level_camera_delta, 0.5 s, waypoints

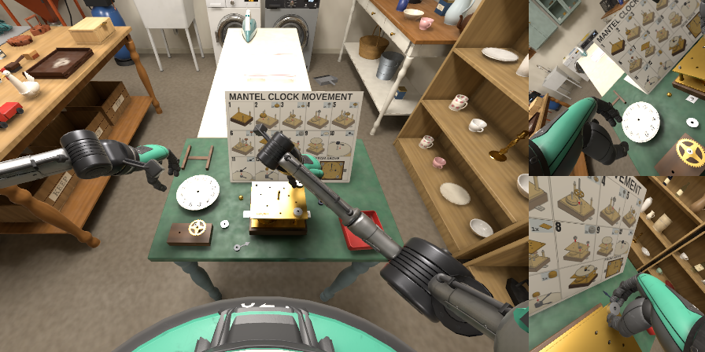R 105 519 388, -1 100 1, 87 1 50, 18, tips 15 29 124, 23 62 125, 6 62 125, -9 40 62, -21 39 56. L -252 457 350, -1 100 1, -25 0 -97, 36, tips 15 -21 124, 23 -72 125, 6 -72 125, -10 -40 66, -22 -40 60. Base. Head 0 52. Camera 1488, 0 78 62, 100 0 0

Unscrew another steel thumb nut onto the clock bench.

R500500500501368499485t501513497i499493498m500495498r499500496l500501496 L500500500500500500499t500500500i500500499m500500500r500500500l500500500 B500500500 E500500
